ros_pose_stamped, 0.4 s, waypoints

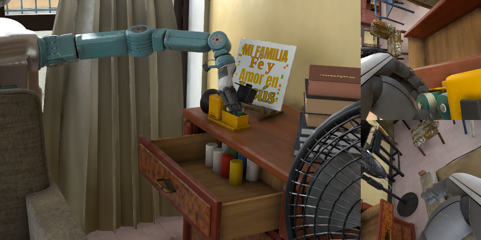R 420 -32 464, 21 91 -35, 83 -36 -42, 96, tips 15 -12 123, 21 106 124, 4 106 125. L 580 704 245, 30 43 -85, -68 72 12, 26, tips 15 -26 124, 21 -66 125, 4 -66 125. Camera 1929 -276 721, -83 47 -30, 49 87 2
right_pose: {position: {x: 0.4205, y: -0.0320, z: 0.4639}, orientation: {x: -0.744, y: -0.348, z: -0.352, w: 0.449}}
right_gripper: {position: 0.0960}
right_thumb: {thumb_x: 0.0150, thumb_y: -0.0120, thumb_z: 0.1231}
right_index: {index_x: 0.0212, index_y: 0.1056, index_z: 0.1243}
right_middle: {middle_x: 0.0040, middle_y: 0.1063, middle_z: 0.1253}
left_pose: {position: {x: 0.5802, y: 0.7041, z: 0.2446}, orientation: {x: -0.341, y: 0.901, z: 0.152, w: 0.223}}
left_gripper: {position: 0.0256}
left_thumb: {thumb_x: 0.0153, thumb_y: -0.0255, thumb_z: 0.1243}
left_index: {index_x: 0.0209, index_y: -0.0661, index_z: 0.1253}
left_middle: {middle_x: 0.0042, middle_y: -0.0661, middle_z: 0.1254}

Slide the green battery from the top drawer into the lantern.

right_pose: {position: {x: 0.4202, y: -0.0321, z: 0.4640}, orientation: {x: -0.744, y: -0.348, z: -0.352, w: 0.449}}
left_pose: {position: {x: 0.5801, y: 0.7038, z: 0.2395}, orientation: {x: -0.341, y: 0.900, z: 0.152, w: 0.223}}
left_gripper: {position: 0.0106}
left_thumb: {thumb_x: 0.0154, thumb_y: -0.0395, thumb_z: 0.1208}
left_index: {index_x: 0.0206, index_y: -0.0567, index_z: 0.1228}
left_middle: {middle_x: 0.0039, middle_y: -0.0596, middle_z: 0.1234}
